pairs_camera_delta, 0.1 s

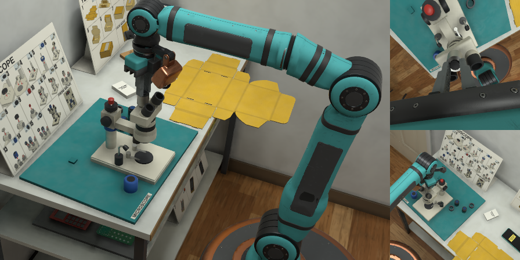R -144 -113 1530, -10 78 62, 64 -42 64, 19. Camera 1158, 10 -78 -62

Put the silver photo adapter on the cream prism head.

position x=+0 y=+1 z=+1 grip=-18
